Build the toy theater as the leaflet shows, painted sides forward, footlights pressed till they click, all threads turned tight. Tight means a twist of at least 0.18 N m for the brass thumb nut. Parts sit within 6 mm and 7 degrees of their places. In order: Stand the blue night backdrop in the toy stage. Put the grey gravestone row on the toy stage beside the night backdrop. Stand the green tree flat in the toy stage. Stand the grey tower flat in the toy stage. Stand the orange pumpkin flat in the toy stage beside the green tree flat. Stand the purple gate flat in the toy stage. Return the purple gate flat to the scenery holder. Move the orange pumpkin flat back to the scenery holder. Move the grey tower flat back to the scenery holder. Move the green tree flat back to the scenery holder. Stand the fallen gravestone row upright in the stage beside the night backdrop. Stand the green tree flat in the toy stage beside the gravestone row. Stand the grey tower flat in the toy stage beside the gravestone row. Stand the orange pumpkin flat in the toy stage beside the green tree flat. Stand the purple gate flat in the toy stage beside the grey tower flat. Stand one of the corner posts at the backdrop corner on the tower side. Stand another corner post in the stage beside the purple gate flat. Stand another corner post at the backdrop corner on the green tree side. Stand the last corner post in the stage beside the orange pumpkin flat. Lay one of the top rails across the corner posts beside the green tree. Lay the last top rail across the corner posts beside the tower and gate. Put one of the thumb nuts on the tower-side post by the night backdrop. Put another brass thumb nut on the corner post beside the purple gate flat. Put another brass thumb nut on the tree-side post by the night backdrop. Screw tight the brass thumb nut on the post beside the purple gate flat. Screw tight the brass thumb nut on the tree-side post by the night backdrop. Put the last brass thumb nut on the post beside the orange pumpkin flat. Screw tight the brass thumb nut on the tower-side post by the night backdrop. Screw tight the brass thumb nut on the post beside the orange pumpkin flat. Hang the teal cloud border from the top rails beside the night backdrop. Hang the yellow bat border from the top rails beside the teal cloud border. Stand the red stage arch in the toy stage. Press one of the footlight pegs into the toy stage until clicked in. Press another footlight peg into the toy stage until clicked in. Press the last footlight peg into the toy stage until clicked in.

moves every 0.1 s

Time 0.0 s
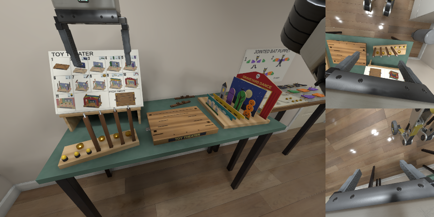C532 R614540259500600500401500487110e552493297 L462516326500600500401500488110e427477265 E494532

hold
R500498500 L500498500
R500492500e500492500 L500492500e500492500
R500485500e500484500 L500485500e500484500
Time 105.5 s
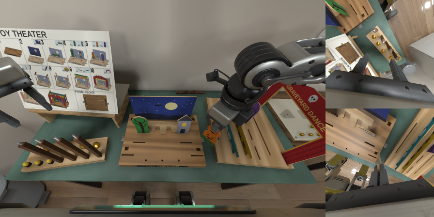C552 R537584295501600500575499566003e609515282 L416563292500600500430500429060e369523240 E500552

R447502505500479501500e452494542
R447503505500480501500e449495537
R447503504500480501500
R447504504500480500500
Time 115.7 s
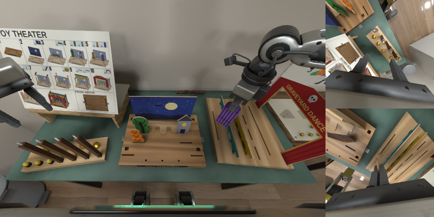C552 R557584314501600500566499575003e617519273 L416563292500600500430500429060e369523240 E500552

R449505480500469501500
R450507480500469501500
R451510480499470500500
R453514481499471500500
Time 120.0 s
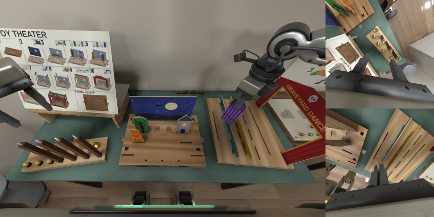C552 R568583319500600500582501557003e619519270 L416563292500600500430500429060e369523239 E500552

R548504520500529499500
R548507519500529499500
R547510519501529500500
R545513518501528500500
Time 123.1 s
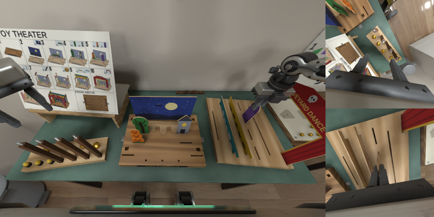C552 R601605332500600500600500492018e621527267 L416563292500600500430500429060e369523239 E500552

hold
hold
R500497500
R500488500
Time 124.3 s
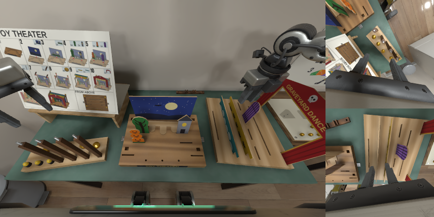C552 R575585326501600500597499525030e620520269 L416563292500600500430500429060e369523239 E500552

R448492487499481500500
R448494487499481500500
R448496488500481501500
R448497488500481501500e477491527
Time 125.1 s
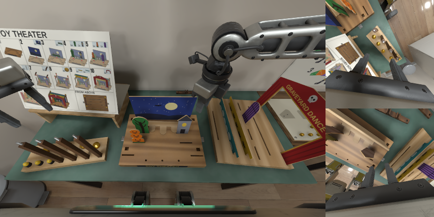C552 R530582314501600500567499574030e599515291 L416563292500600500430500429060e369523239 E500552

R448500488499480501500
R448501487499481500500e456496524
R448502488500481500500
R448503488500481501500
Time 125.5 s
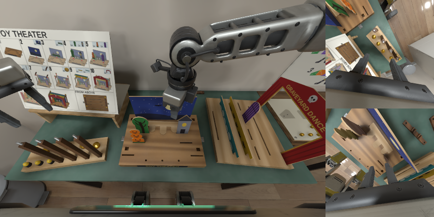C552 R507583309501600500543500590030e580514302 L416563292500600500430500429060e369523240 E500552

R448505488500481501500
R448506488500481500500
R449507488500481500500
R451510488500482501500
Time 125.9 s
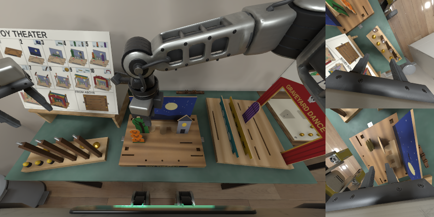C552 R485586303501600499516500599030e558517307 L416563292500600500430500429060e370523240 E500552

R457513489500484501500
R469513493501488501500
R481512496501493501500
R491509498
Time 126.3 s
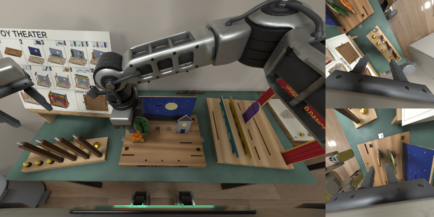C552 R473591300500600500500500600030e544521307 L416563292500600500430500429060e369523239 E500552

R497506499500499500500
hold
hold
hold
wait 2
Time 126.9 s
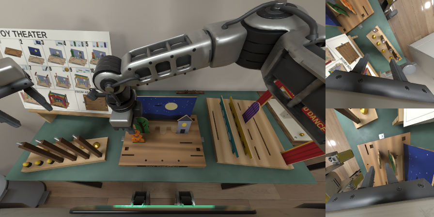C552 R472592300500600500500500600030e543522307 L416563292500600500430500429060e369523239 E500552

R500507500
R500515500
R500521500
R500522500
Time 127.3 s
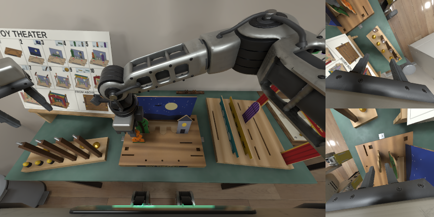C552 R472599300500600500500500600030e542525307 L416563292500600500430500429060e369523239 E500552

R500518500
R500513500
R500507500
hold
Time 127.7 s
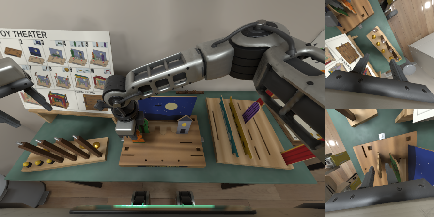C552 R472604300500600500500500600030e541528307 L416563292500600500430500429060e369523239 E500552

hold
R500500500500500500470
hold
hold
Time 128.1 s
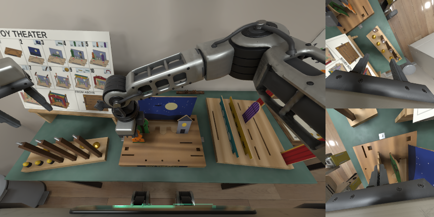C552 R472604300500600500500500600003e541528307 L416563292500600500430500429060e369523239 E500552

hold
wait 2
R500491500
R501482500
R502475500500501500500
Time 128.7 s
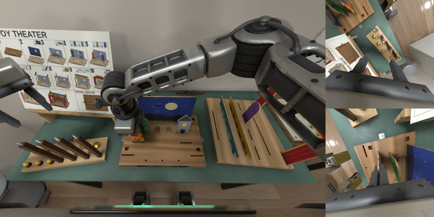C552 R473600300500600500500500600003e542526307 L416563292500600500430500429060e369523239 E500552

R506473499500503500500
R520475498500508500500e521480501
R535479498500513500500
R546482497499517500500
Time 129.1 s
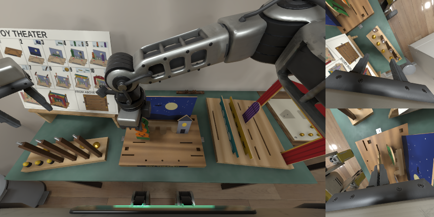C552 R481589300500600501511499599003e551518307 L416563292500600500430500429060e370523239 E500552

R551486496499519500500
R553489495500520499500
R554491495500520499500
R554493495499521499500
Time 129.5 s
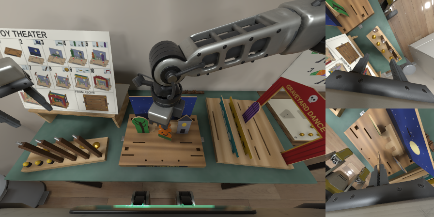C552 R503584298500600501539500592003e574514304 L416563292500600500430500429060e369523239 E500552

R554495495499521499500
R554496496500521499500e554496473
R554497496500520500500e554496466
R554497495500520500500e551502461
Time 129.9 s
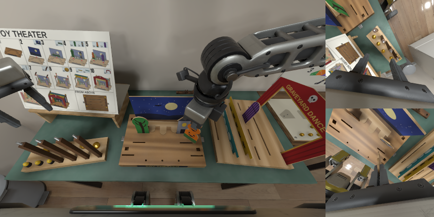C552 R527582296500600500566500575003e598512292 L416563292500600500430500429060e369523239 E500552

R554499495499521499500e549508457
R555500496499521499500e545510451
R555501496500520499500e541512446
R554502496500520499500e536515443
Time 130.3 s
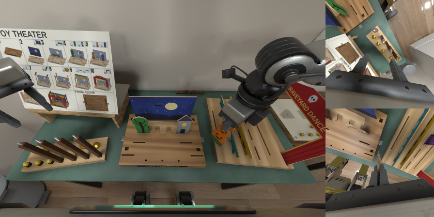C552 R550582294500600500586500552003e618517271 L416564292500600500430500429060e369523239 E500552

R554504496500521499500e528517442
R554507496500521499500
R554508496500520500500
R553511496500520500500
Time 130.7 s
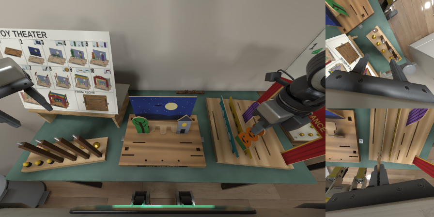C552 R574584293499600500597501523003e628525245 L416563292500600500430500429060e369523239 E500552

R552515496500519499500
R547521496500518499500
R540526497500515499500
R527524498500510499500
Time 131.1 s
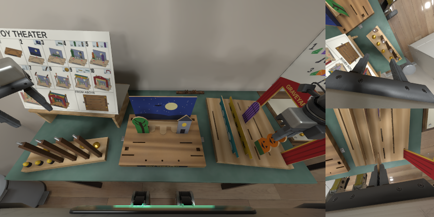C552 R594593291500600500600500497003e629531228 L416563292500600500430500429060e369523239 E500552

R514519499500505499500
R504513500500502500500
R500507501
R500502501
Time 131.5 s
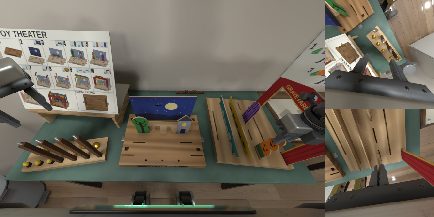C552 R597599291500600500600500492003e629531227 L416563292500600500430500429060e369523239 E500552

hold
R500500500
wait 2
R500501500
R500503500
R501505500
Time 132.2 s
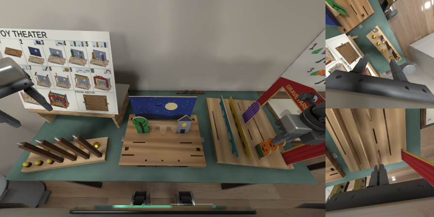C552 R597600291500600500600500492003e629531228 L416563292500600500430500429060e369523239 E500552

R501506500
R501506500
R500506500
R500506500
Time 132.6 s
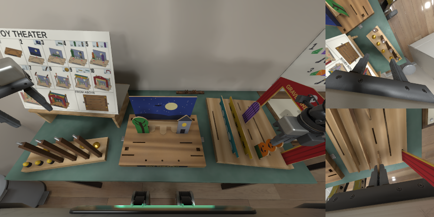C552 R598602291500600500600500492003e629531228 L416563292500600500430500429060e369523239 E500552

R500506500
R500505500
R500506500
R500506500
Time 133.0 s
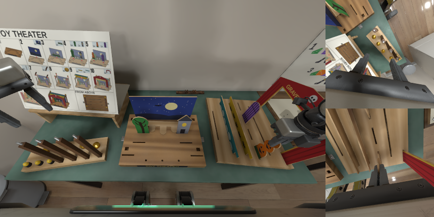C552 R598605291500600500600500492003e629530229 L416563292500600500430500429060e369523239 E500552

hold
hold
R500500500500500500521
hold
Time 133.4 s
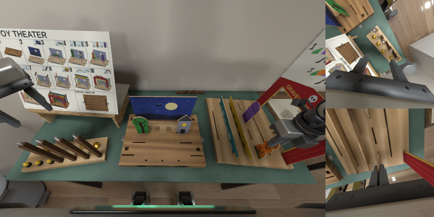C552 R598606291500600500600500492003e629530229 L416563292500600500430500429060e369523239 E500552

hold
hold
hold
R500494500
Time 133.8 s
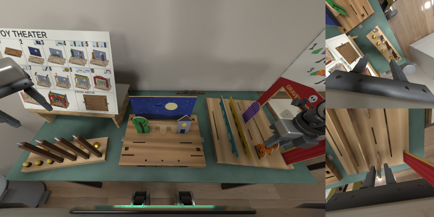C552 R598606291500600500600500492024e629530229 L416563292500600500430500429060e369523239 E500552

R500485500
R497477501500498500500
R493473502500495500506e499503499
R483473505500489500500
